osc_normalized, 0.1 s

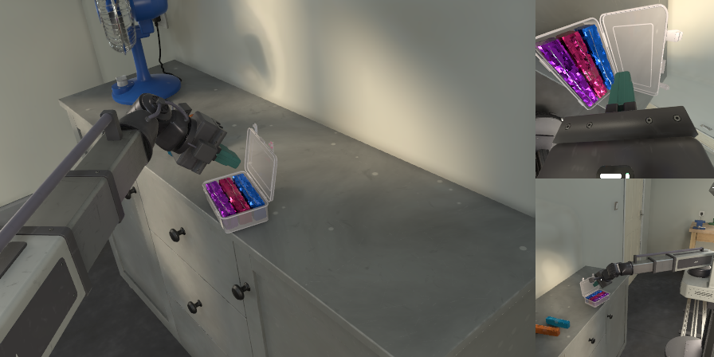R 634 395 117, 70 -20 -68, 65 -19 73, 0. Base. Camera 170 -412 644, 47 70 -53, 79 -61 -10

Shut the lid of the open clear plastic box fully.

[0.043, -0.008, 0.063, -0.035, -0.107, 0.000, 1.00, 0.000, 0.000, 0.000]
